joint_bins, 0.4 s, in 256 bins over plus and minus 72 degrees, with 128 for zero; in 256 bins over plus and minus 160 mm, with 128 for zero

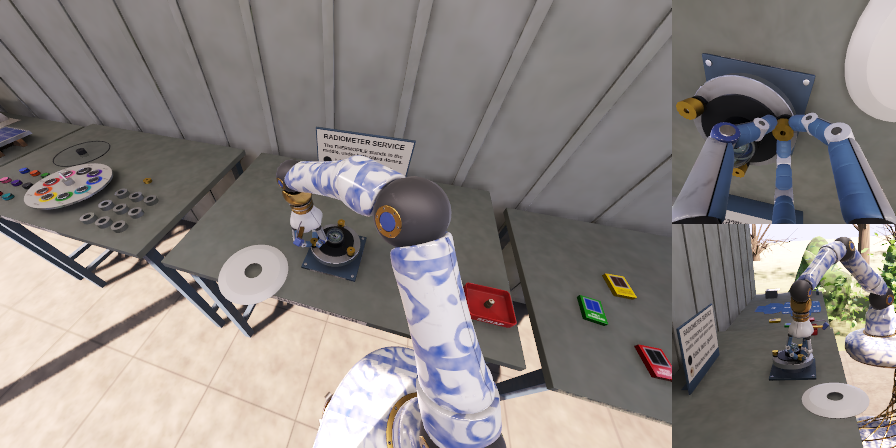R joints -33 39 24 80 -23 68 -8, 432 369 88, 5 -12 -99, 35 93 -9, 18, tips 0 -18 147, 14 7 146, -16 9 146. Torso joints 500. Base. Head 17 48. Camera 15 173 673, 64 19 -74, 29 -96 0

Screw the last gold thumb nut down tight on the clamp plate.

116 125 108 128 141 125 208 6 128 128 128 128 128 128 128 127 128 128 128 128 128 128 128
